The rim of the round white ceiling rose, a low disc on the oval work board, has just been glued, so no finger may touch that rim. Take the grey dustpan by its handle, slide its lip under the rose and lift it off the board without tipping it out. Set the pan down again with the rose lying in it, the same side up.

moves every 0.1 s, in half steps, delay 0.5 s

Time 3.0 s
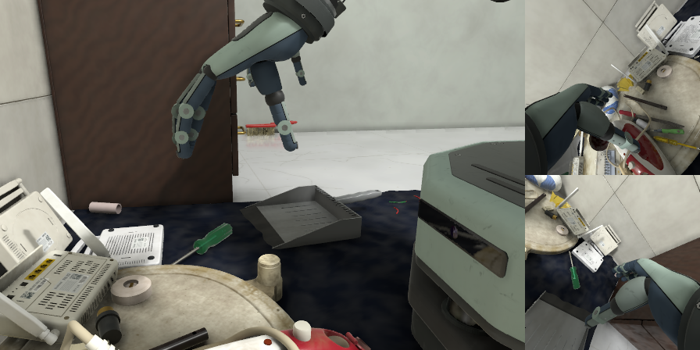C516 R505508447500600500401500488081t513490603i518589604m503590605r489590602e549406422 L493519342500600499599500512080t513510603i518411604m503411605r489410602e534429299

hold
Rt506503501i500503499m500501500
Rt531522501i501508497m500508499r500503499
Rt549548489i503521488m500521494r499511496
Rt543570472i504527481m500528489r497524487
Rt510575460i504523481m500525486r496526483
Rt488554469i502514486m500518486
Ri501503497m501508493
Ri501501498m501501499r500502498
Rt495499504i501493507m500480513r500490508
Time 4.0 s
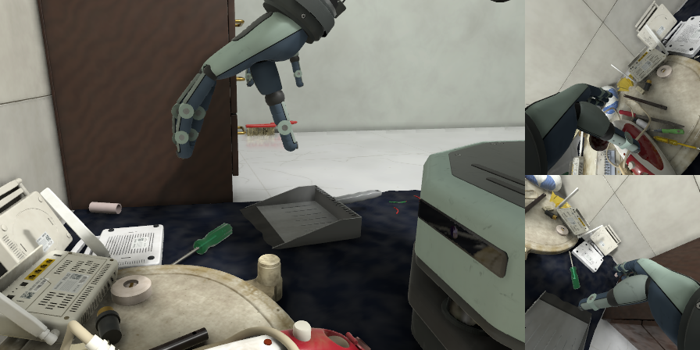C516 R505508447500600500401500488072t553519601i519602598m503604602r489597600e549406422 L493519342500600499599500512080t513510603i518411604m503411605r489410602e534429299

Rt492491511i502485512m500432512r503449517
Rt486486513i502479514m501412478r505417493
Rt480484510m501434454r506427458
Rt485491504i501492504m501473457r503462449
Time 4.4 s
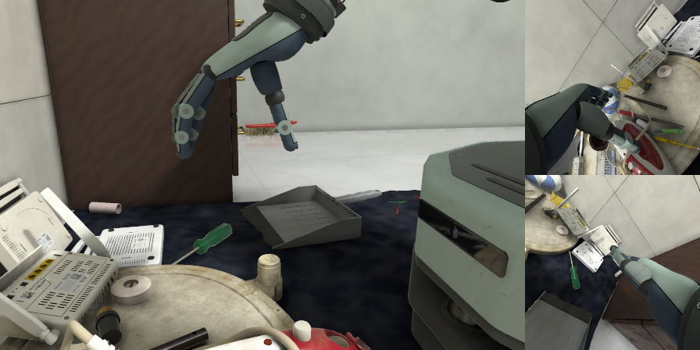C516 R505508447500600500401500488026t552583565i522619584m504626588r485619584e549406422 L493519342500600499599500512080t513510603i518411604m503411605r489410602e534429299

Rt492497500i500498500
Rt498498501i500499500m500500494
Rt500497501i500501499m500500495r500501497
R498504494t500499500
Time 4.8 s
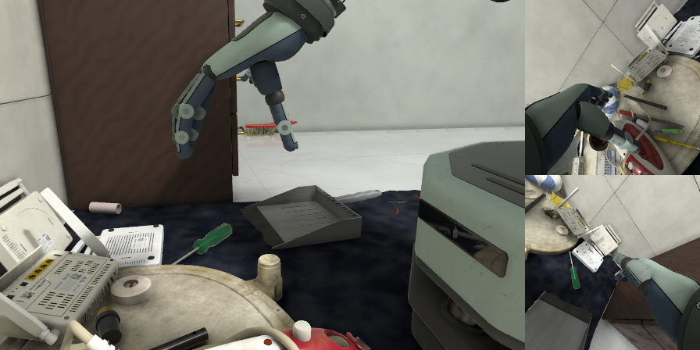C516 R505508447500600500401500488000t540574577i524599600m504544589r490551594e549406422 L493519342500600499599500512080t513510603i518411604m503411605r489410602e534429299

R493512488t500498500i500503498
R484524474500502500500t499499500i500503498 L502502499
R474536462500504500500 L502502499
R466546448500506500500
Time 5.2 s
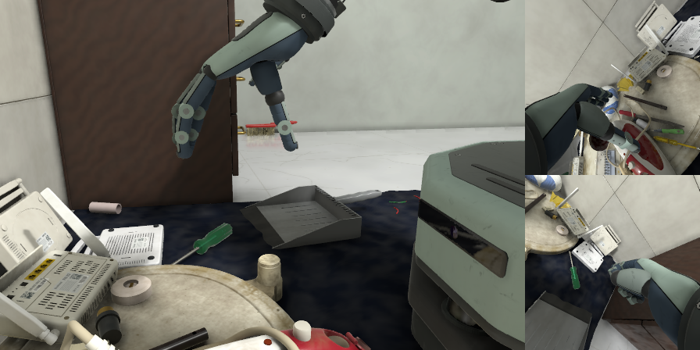C516 R505508447500600500401500488000t528567579i524590604m505534556r492531550e549406422 L493519342500600499599500512080t513510603i518411604m503411605r489410602e534429299

R459558436501506502500i501503498
R455562431501506502500i501503498
R453564428500506500500i501503498
R453564428500506500500i500503498
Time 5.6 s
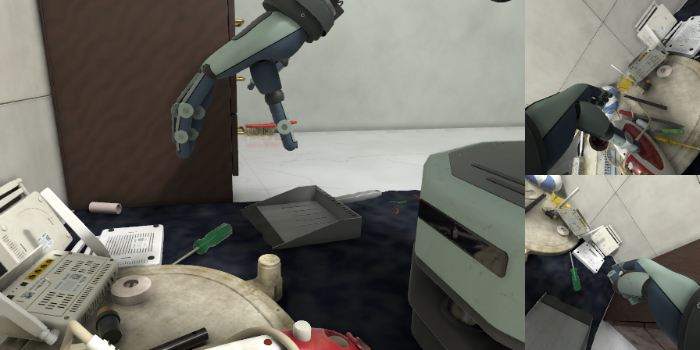C516 R503512444500600500401500488000t528566579i524589604m505533554r492532549e545408421 L493519342500600499599500512080t513510603i518411604m503411605r489410602e534429299

R453566428500506500500i500503498
R451564429501506502500i500503498
R451564426501506502500i501503498
R453562428501506502500i501503498
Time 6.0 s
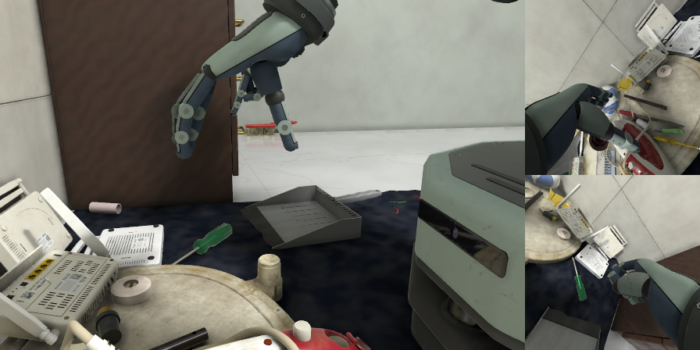C516 R494523431500600500400500493000t527565579i524589604m505533554r492532549e533415413 L493519342500600499599500512080t513510603i518411604m503411605r489410602e534429299

R453564428500506500500i501503498
R454562432500506500500i500504498
R454562432501506502500
R456558435500506503500
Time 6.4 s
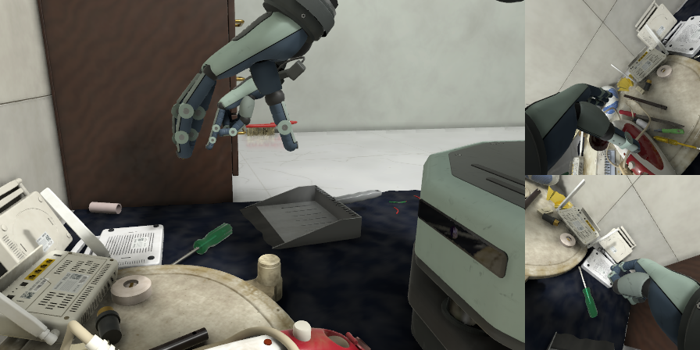C516 R484537416500600500400500497000t527565579i524589604m505533554r492532549e523426400 L493519342500600499599500512080t513510603i518411604m503411605r489410602e534429299

R459556438498506501500
R464550445500506500500
R469544451i501503498
R476532463501502502500i501503498
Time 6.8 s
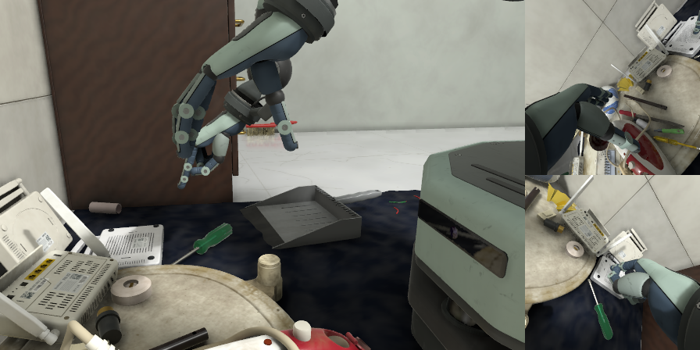C516 R474550401501600500400501501000t527565579i524589604m505533554r492532549e517438388 L493519342500600499599500512080t513510603i518411604m503411605r489410602e534429299

R483522475501502502500i501503498
R492512486i500503498
Ri500503498
R499502498i500503498
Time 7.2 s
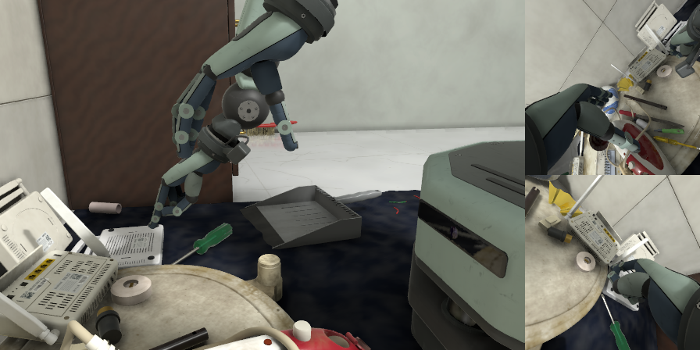C516 R466561388500600500400501506000t527565579i524589604m505533554r492532549e515450382 L493519342500600499599500512080t513510603i518411604m503411605r489410602e534429299

Ri500504498
R500500500
R499506496
R497516490i501503498
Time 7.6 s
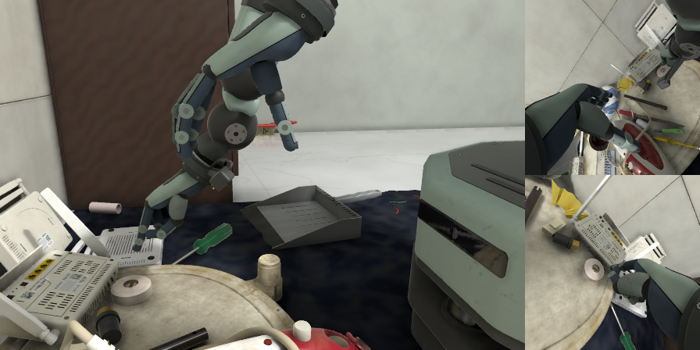C516 R463565383500600500400500507000t527565579i524589604m505533554r492532549e515453380 L493519342500600499599500512080t513510603i518411604m503411605r489410602e534429299

R497532480i501503498
R493542472i501503498
R493544472i500503498
R495538481i500503498
R498528488i500503498
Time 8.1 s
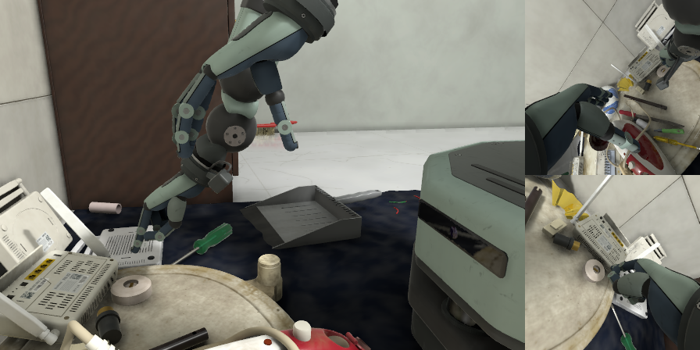C516 R463567382500600500400500506000t527565579i523589604m505533554r492532549e515455379 L493519342500600499599500512080t513510603i518411604m503411605r489410602e534429299

R501520494i501504498
R499510498
Ri501504497
Ri501503497
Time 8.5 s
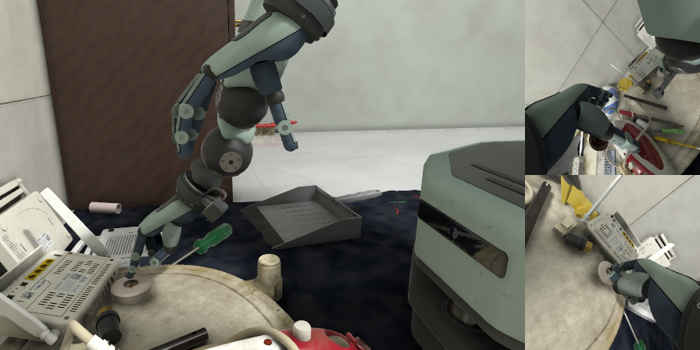C516 R461575377500600500400500507000t527565579i524589604m505533554r492532549e514463377 L493519342500600499599500512080t513510603i518411604m503411605r489410602e534429299

Ri501503497
Ri501502497
Ri500502498
R505502503i500501498
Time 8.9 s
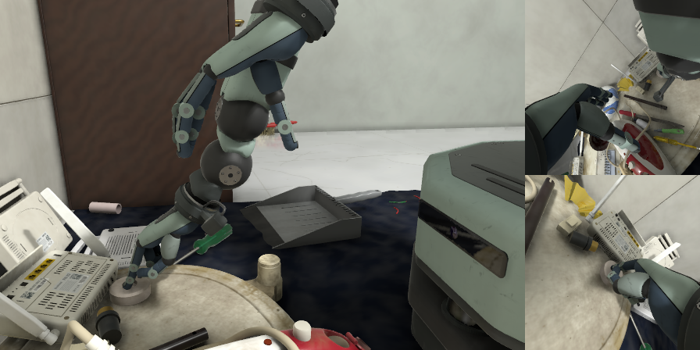C516 R461577377499600500400499507000t527565579i524590604m505533554r492532549e514466377 L493519342500600499599500512080t513510603i518411604m503411605r489410602e534429299

R512500508i500503498
R525498518i501503498
R538498529i500500501
R549500535i500500502e500484503
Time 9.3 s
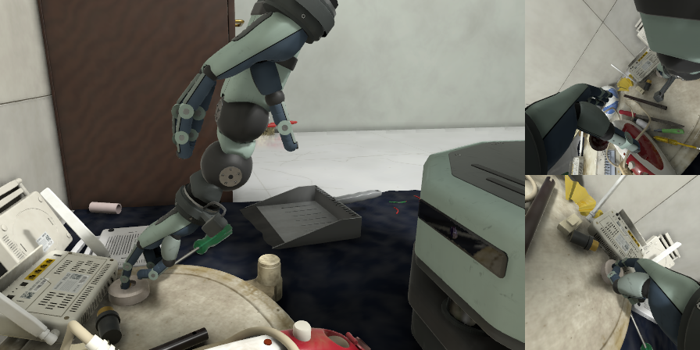C516 R461578377500600500400500507000t527565579i524593601m505533554r492532549e514466377 L493519342500600499599500512080t513510603i518411604m503411605r489410602e534429299

R553500537
R553502537i499497502
R554502542
R551500539
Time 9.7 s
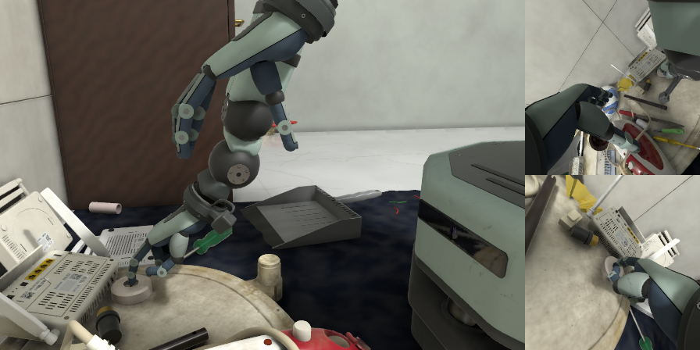C516 R466577380500600500400500507000t527565579i525596599m505533554r492532549e514464378 L493519342500600499599500512080t513510603i518411604m503411605r489410602e534429299

R549500535
R540500527i500499500
R529500520
R517498512
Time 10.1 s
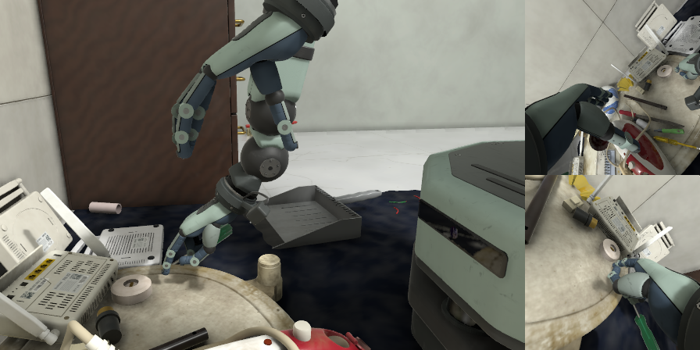C516 R477577388500600500400500506000t527565579i524594601m505533554r492532549e514462380 L493519342500600499599500512080t513510603i518411604m503411605r489410602e534428299

R509496508
R504496505
R501496502
hold
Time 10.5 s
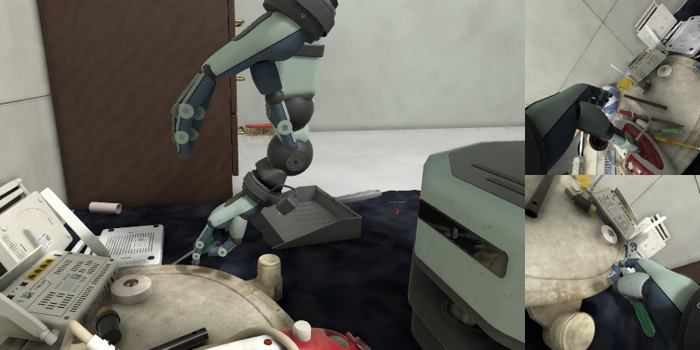C516 R485577394500600500400500506000t527565579i524592602m505533554r492532549e513461382 L493519342500600499599500512080t513510603i518411604m503411605r489410602e534428299

hold
hold
R487494490
R468488479
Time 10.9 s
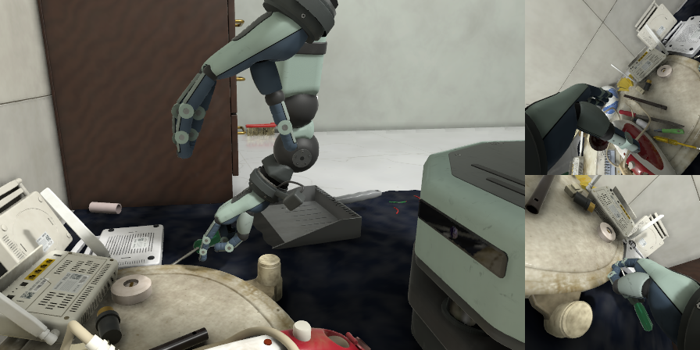C516 R486576395500600500400500506000t527565579i524592602m505533554r492532549e513460383 L493519342500600499599500512080t513510603i518411604m503411605r489410602e534428299

R444484465
R430484456
R423490451
R426500452
R438508460
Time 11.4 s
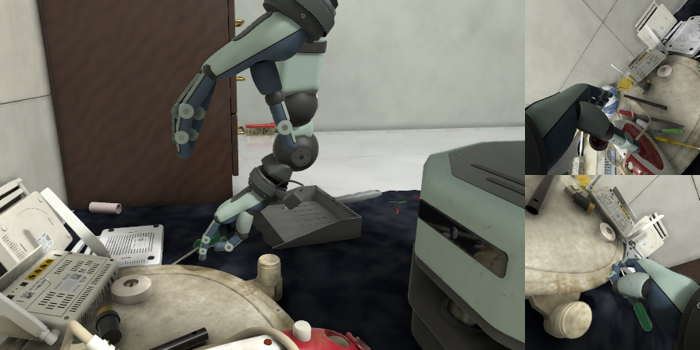C516 R485575394500600500400500506000t527565579i524592602m505533554r492532549e513459382 L493519342500600499599500512080t513510603i518411604m503411605r489410602e534428299

R455512472
R475516484
R491520492
R499518498
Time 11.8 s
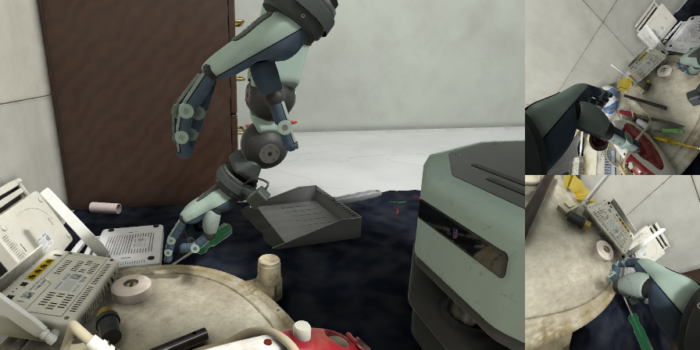C516 R470573385500600500400500506000t527565579i524592602m505533554r492532549e514459379 L493519342500600499599500512080t513510603i518411604m503411605r489410602e534428299

R500514500
hold
hold
Ri500499501
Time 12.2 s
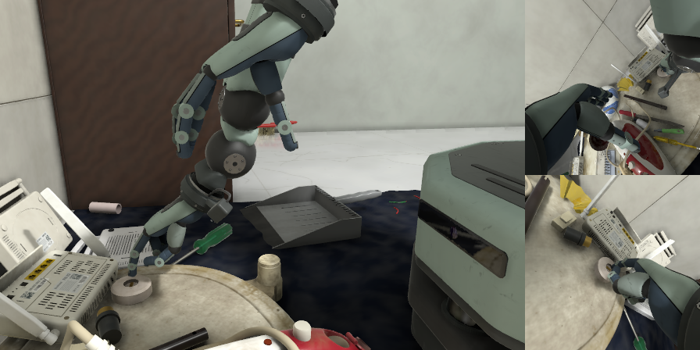C516 R462575380500600500400500507000t527565579i524592602m505533554r492532549e514464378 L493519342500600499599500512080t513510603i518411604m503411605r489410602e534428299

hold
hold
R504504502
R507504505
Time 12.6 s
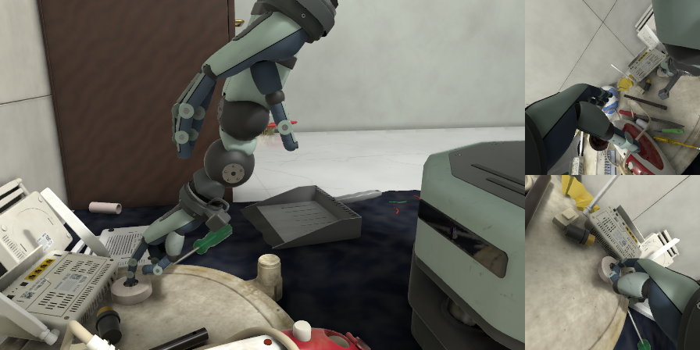C516 R462577380500600500400500506000t527565579i524592602m505533554r492532549e514465378 L493519342500600499599500512080t513510603i518411604m503411605r489410602e534428299

R511504507
R513504510
R512504508
R511504507
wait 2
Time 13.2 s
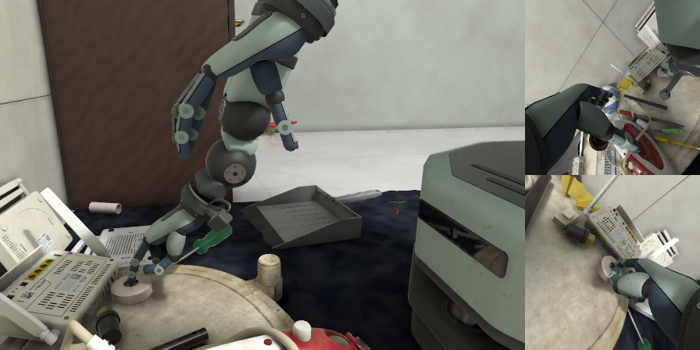C516 R463577380499600500400499506000t527565579i525593602m505533554r492532549e514465379 L493519342500600499599500512080t513510603i518411604m503411605r489410602e534428299

Ri499497501
hold
Ri499496501
R507504505
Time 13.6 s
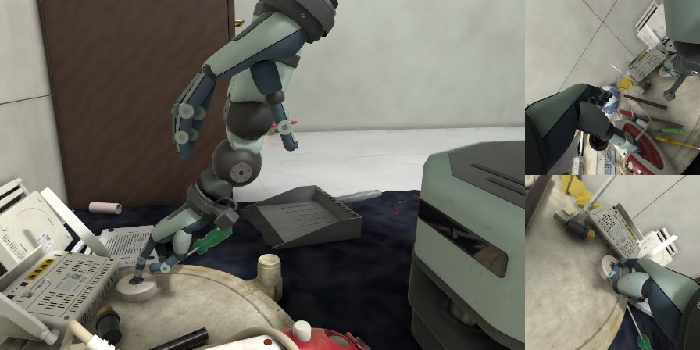C516 R465578382499600500400499506000t527565579i525594601m505533554r492532549e514465379 L493519342500600499599500512080t513510603i518411604m503411605r489410602e534428299

R512504508
R520504512i499496502
R528504516
R532502521
R534504524
R536504523i499496501e500496500
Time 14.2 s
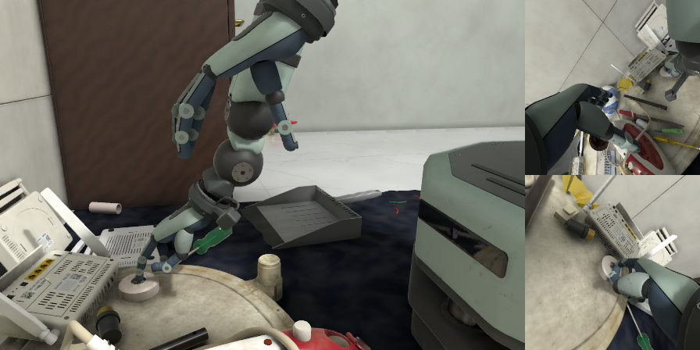C516 R465578382499600500400499506000t527565579i524593601m505533554r492532549e514464379 L493519342500600499599500512080t513510603i518411604m503411605r489410602e534428299

R536504523
R537504521i499496501
R537504524
R537504524
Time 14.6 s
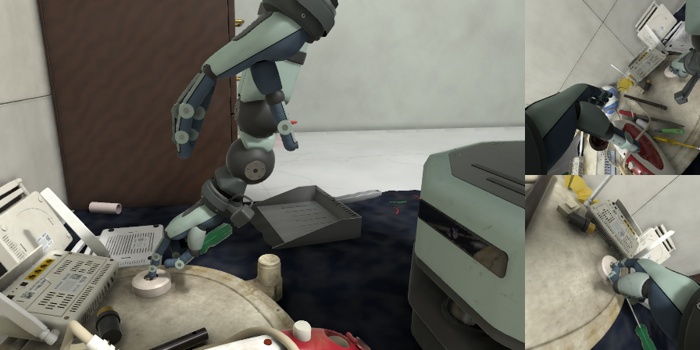C516 R470577386499600500400499506000t527565579i524593602m505533554r492532549e514463380 L493519342500600499599500512080t513510603i518411604m503411605r489410602e534428299

R536504523
R535504521
R531504519
R522504515
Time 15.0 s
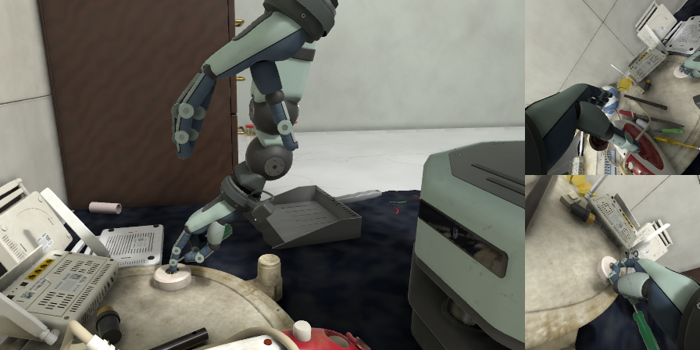C516 R477578390499600500400499506000t527565579i524592602m505533554r492532549e514462381 L493519342500600499599500512080t513510603i518411604m503411605r489410602e534428299

R517504512
R511504507
hold
hold
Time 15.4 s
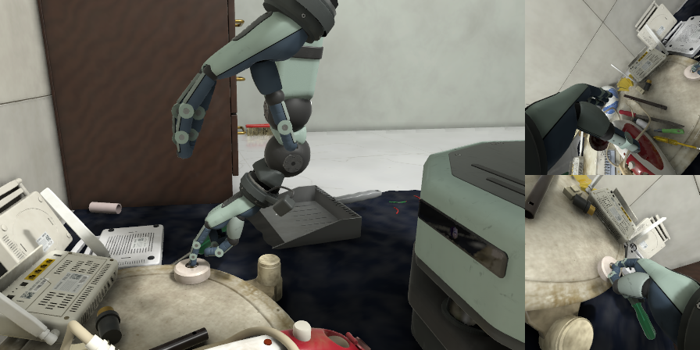C516 R484578394499600500400499506000t527565579i524592602m505533554r492532549e513462382 L493519342500600499599500512080t513510603i518411604m503411605r489410602e534428299

Ri500497501
hold
R503500500
R502494499
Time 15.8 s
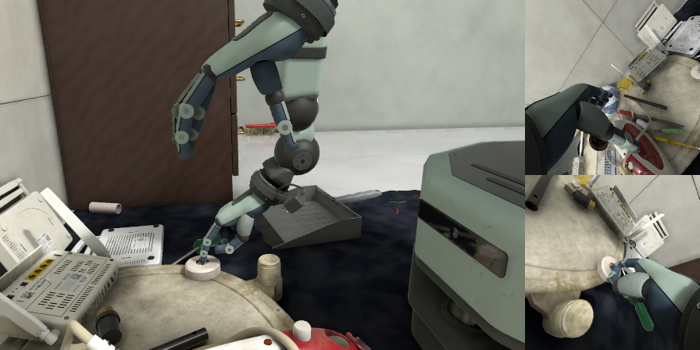C516 R487578396499600500400499506000t527565579i524592602m505533554r492532549e513462383 L493519342500600499599500512080t513510603i518411604m503411605r489410602e534428299

R498492491i499498501
R494492487
R494500487i500502500
R495508491i500502499
R498512494
R500508497
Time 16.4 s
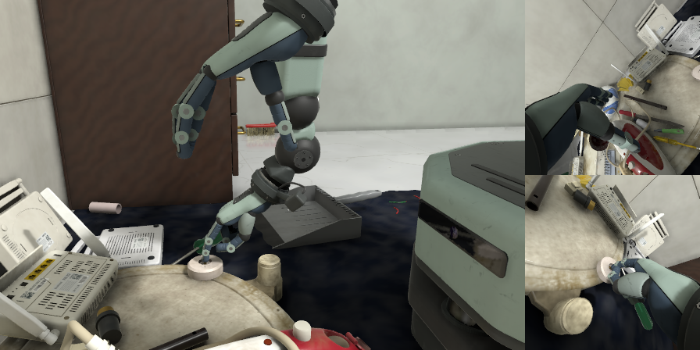C516 R487577396500600500400500506000t527565579i524590603m505533554r492532549e513461383 L493519342500600499599500512080t513510603i518411604m503411605r489410602e534429299

R502506503i501501500
R503504508
R504504512
R504502512
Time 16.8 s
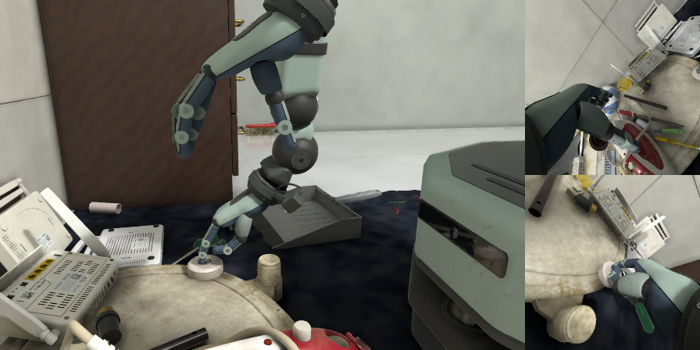C516 R486577394500600500400500506000t527565579i524592602m505533554r492532549e513461382 L493519342500600499599500512080t513510603i518411604m503411605r489410602e534428299

R505498509
R502494506i499498501
R501494502
R500494500
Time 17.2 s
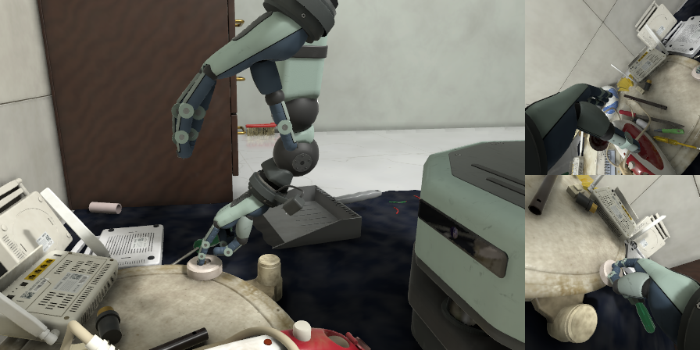C516 R486578395499600500400499506000t527565579i525594601m505533554r492532549e513462382 L493519342500600499599500512080t513510603i518411604m503411605r489410602e534428299

R500496500
hold
R500500500
hold
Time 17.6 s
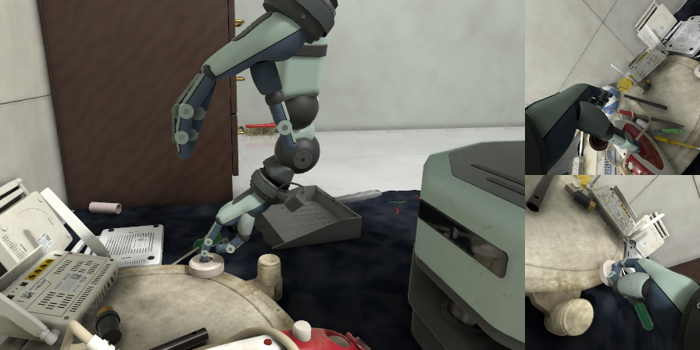C516 R487577396500600500400500506000t527565579i524593602m505533554r492532549e513461383 L493519342500600499599500512080t513510603i518411604m503411605r489410602e534428299

hold
R500504500
R500508500
R500510500
R500508500
R501506502i500501499
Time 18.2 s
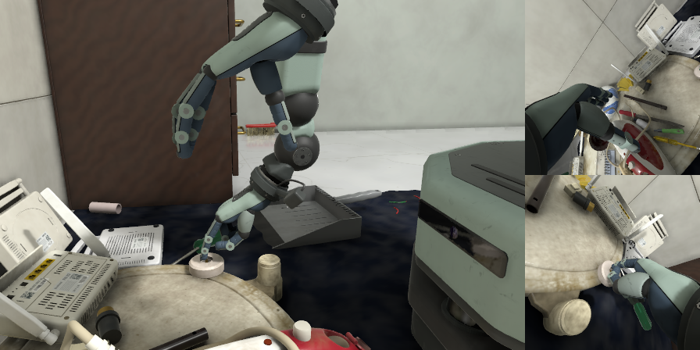C516 R487576396500600500400500506000t527565579i524592602m505533554r492532549e513460383 L493519342500600499599500512080t513510603i518411604m503411605r489410602e534428299

R502504503
R504500505
R502498506i499499500
R501494504
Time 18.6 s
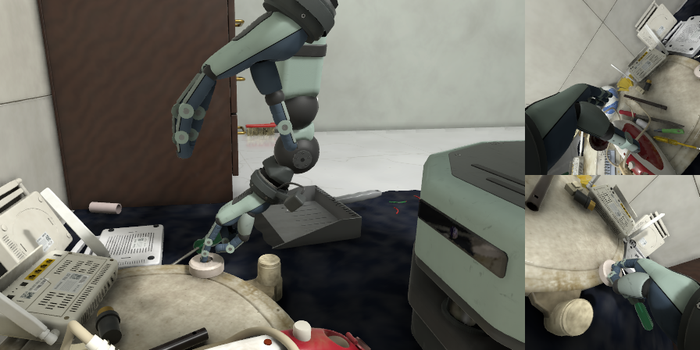C516 R487577396500600500400500506000t527565579i524592602m505533554r492532549e513461383 L493519342500600499599500512080t513510603i518411604m503411605r489410602e534428299

R500490500
R499488498
R500490500
hold
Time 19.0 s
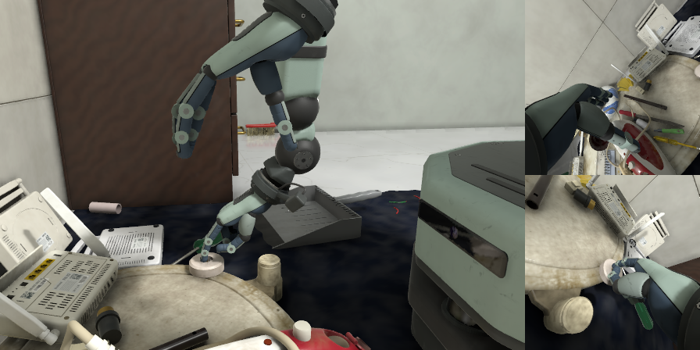C516 R487577397500600500400500506000t527565579i524593601m505533554r492532549e513462383 L493519342500600499599500512080t513510603i518411604m503411605r489410602e534428299

hold
hold
R500494497
R502484499
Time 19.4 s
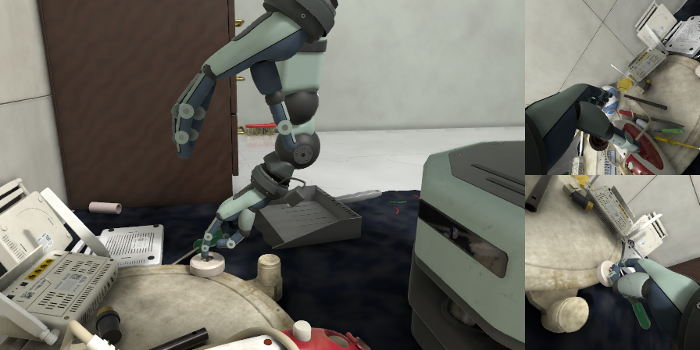C516 R487575397500600500400500506000t527565579i524592602m505533554r492532549e513459383 L493519342500600499599500512080t513510603i518411604m503411605r489410602e534428299

R502470503498502501500
R509460511497504500500
R519452523497508500500
R533452538494512499500
R548456557492518499500
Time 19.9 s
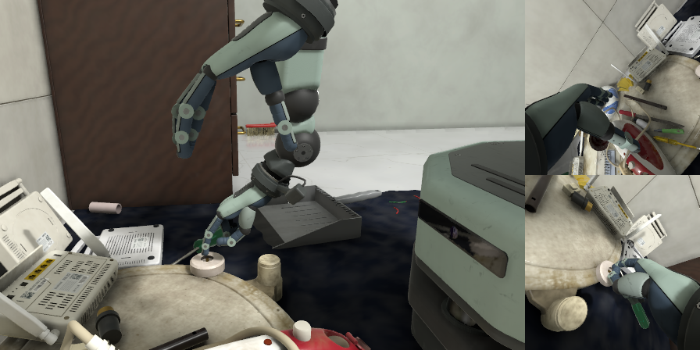C516 R487574397500600500400500506000t527565579i524592602m505533554r492532549e513458383 L493519342500600499599500512080t513510603i518411604m503411605r489410602e534428299

R559460571489522499500e503468564
R568468579487524500500e502480583
R570476582487524500500
R570486585487526500500
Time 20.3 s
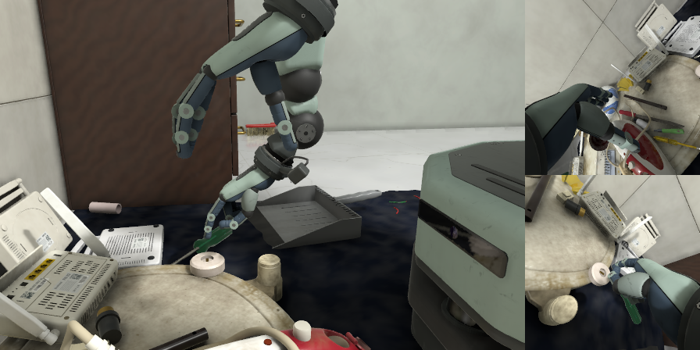C516 R490565400500600498401500510000t527565579i524592602m505533554r492532549e514449386 L493519342500600499599500512080t513510603i518411604m503411605r489410602e534428299

R572494584486526501500
R573502585484526500500
R574506587484526500500
R571508586487526500500
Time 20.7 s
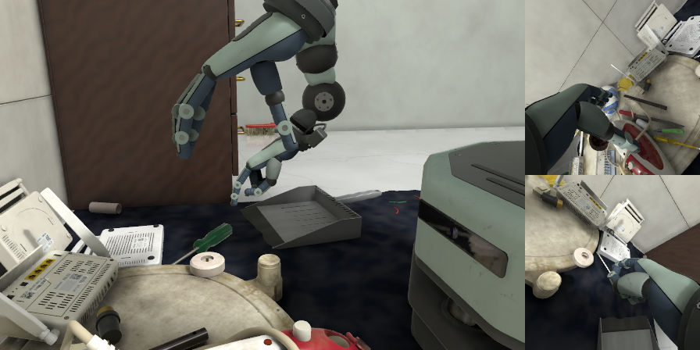C516 R502557415499600490403502526000t527565579i524592602m505533554r492532549e515445403 L493519342500600499599500512080t513510603i518411604m503411605r489410602e534429299

R575508588487526500500
R574508587487526500500
R574508587487526500500
R572510584487526500500
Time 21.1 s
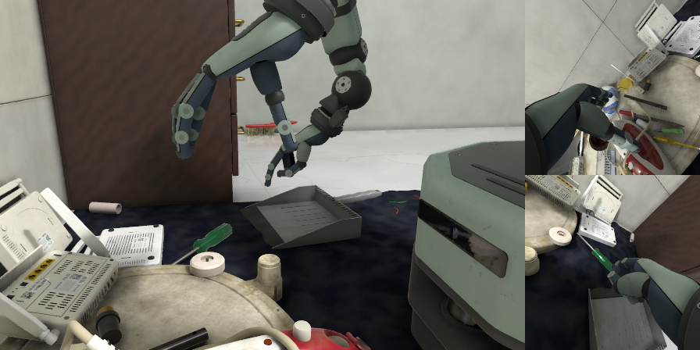C516 R518556435497598479411506545000t527565579i524592602m505533554r492532549e521449430 L493519342500600499599500512080t513510603i518411604m503411605r489410602e534429299

R569512580487526500500
R567520577487524500500
R559526568489522499500
R553534560490518500500
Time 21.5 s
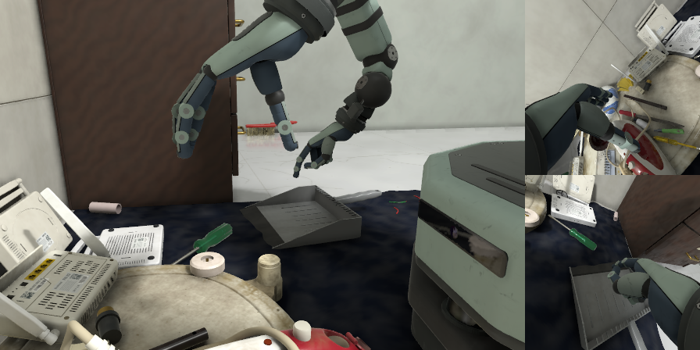C516 R532558451493596472420511559000t527565579i524592602m505533554r492532549e534454449 L493519342500600499599500512080t513510603i518411604m503411605r489410602e534429299

R546540555493516501500
R539542546494514499500
R531536536494512499500
R521526524497508500500
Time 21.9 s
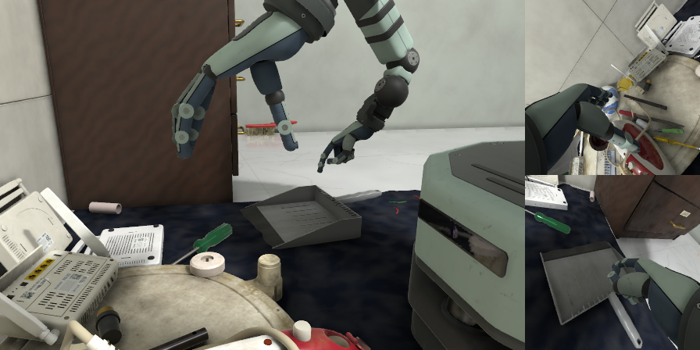C516 R545561467488593465431517570000t527565579i524592602m505533554r492532549e545459460 L493519342500600499599500512080t513510603i518411604m503411605r489410602e534429299

R514518517498506501500
R506510508
hold
R500500500
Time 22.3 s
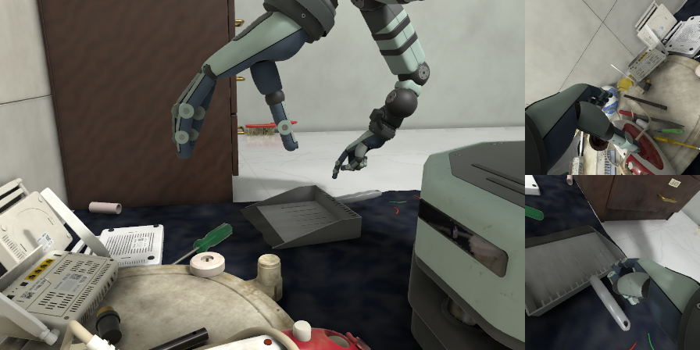C516 R554568477484591461439522576000t527565579i524592602m505533554r492532549e557465466 L493519342500600499599500512080t513510603i518411604m503411605r489410602e534429299

hold
hold
Rt500495507i500500501m500500504r500499501
Rt498476521i497499502m500501520r500497512
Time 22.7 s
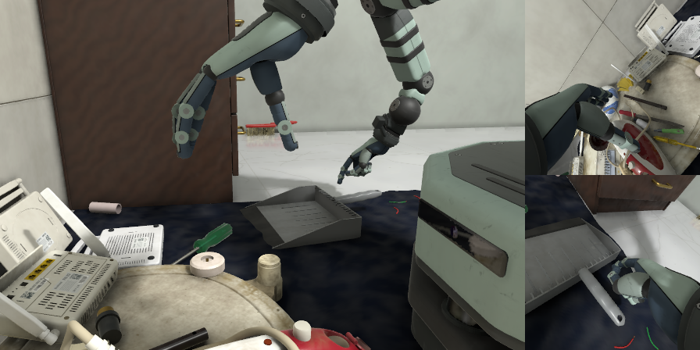C516 R557571480482590460442523578000t527565579i524592602m505533554r492532549e561466468 L493519342500600499599500512080t513510603i518411604m503411605r489410602e534429299

Rt492451526i495497502m499522544r499508538
Rt489437518i495496502m499550546r498540551
Rt488447505m499549530r498554540
Rt491466497m500533508r499550515
Rm500517500r499527500
Rr500512498
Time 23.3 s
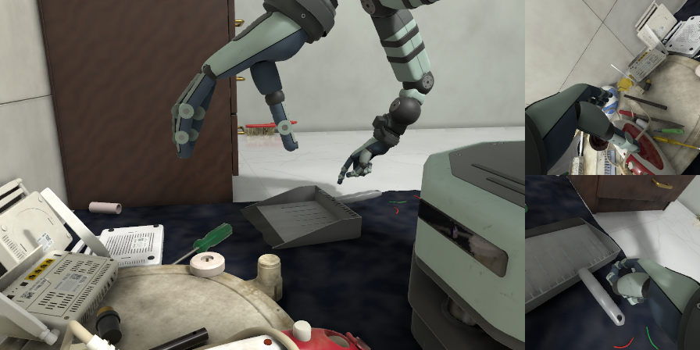C516 R557571480482590460442523578000t527553593i522593603m505532566r492529556e561466468 L493519342500600499599500512080t513510603i518411604m503411605r489410602e534429299

Rr500505499
hold
hold
hold
